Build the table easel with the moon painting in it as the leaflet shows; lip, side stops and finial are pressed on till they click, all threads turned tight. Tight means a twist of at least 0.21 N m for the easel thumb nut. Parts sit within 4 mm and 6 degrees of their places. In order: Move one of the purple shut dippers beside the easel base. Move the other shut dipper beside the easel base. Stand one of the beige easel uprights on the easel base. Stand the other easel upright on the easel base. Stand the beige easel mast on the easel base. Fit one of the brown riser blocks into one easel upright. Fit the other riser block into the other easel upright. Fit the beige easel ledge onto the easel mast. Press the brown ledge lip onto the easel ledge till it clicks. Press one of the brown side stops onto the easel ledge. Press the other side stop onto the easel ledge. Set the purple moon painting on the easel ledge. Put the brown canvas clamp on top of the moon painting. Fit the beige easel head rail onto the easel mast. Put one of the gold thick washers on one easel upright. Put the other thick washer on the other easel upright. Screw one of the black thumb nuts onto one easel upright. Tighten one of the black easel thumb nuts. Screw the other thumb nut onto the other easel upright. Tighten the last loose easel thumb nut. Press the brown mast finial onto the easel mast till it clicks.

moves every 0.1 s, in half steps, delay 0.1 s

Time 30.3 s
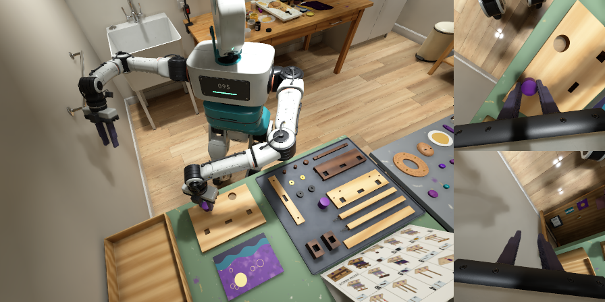C553 R359680398490594467596500472040e366637492 L464719338500600500593500464035e535639356

hold
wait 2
L500502500500500500510
L500502500500500500509
hold
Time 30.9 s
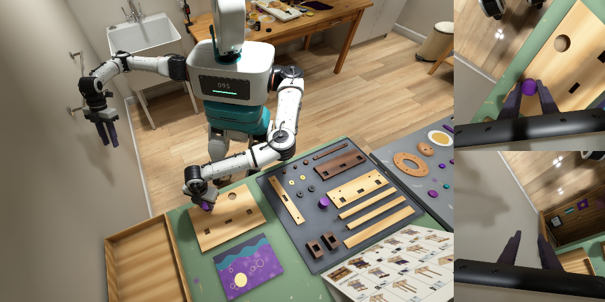C553 R359680398490594467596500472040e366637492 L464720338500600500593500464035e535639356

hold
hold
hold
L500498500
L500482500
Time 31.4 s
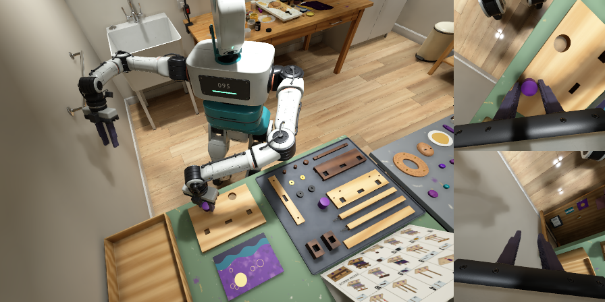C553 R359680398490594467596500472040e366637492 L464720338500600500593500464044e535639356

L500464500
L503448500
L510442501502498501500
L530452502503496500500
